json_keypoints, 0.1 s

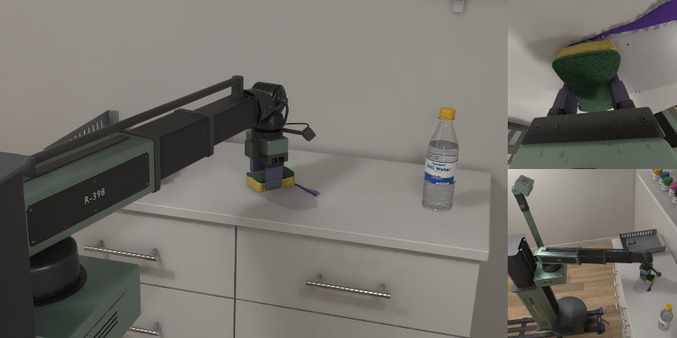R 748 -167 18, 0 -1 -100, -68 -73 1, 50. Base. Camera -842 -580 646, 90 25 -35, 28 -96 2
{"arm": {"points": [748.2, -165.9, 137.7, 772.0, -141.7, 17.3, 724.1, -193.1, 18.1]}, "base": [0.0, 0.0, 0.000]}

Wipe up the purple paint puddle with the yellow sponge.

{"arm": {"points": [752.9, -161.2, 136.7, 776.6, -137.1, 16.7, 730.3, -186.7, 16.7]}, "base": [-0.1, 0.0, 0.000]}
